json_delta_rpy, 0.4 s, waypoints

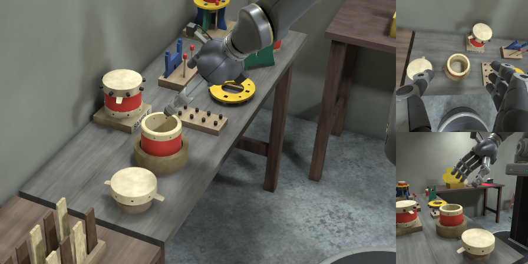R 607 57 228, 60 -18 -78, -15 -98 12, 127, tips 0 -77 176, 30 73 178, 0 73 178, -30 73 178. Camera 208 1260 1021, 24 -78 -58, -95 -32 3

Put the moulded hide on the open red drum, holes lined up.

{"arm": {"position": {"x": 4.7, "y": 89.3, "z": -24.8}, "rotation": {"roll": 6.6, "pitch": -0.8, "yaw": 6.7}, "grip": 0.82, "thumb": {"thumb_x": 0.0, "thumb_y": 2.1, "thumb_z": 0.6}, "index": {"index_x": 0.0, "index_y": -1.0, "index_z": 0.0}, "middle": {"middle_x": 0.0, "middle_y": -1.0, "middle_z": 0.0}, "ring": {"ring_x": 0.0, "ring_y": -1.0, "ring_z": 0.0}}}
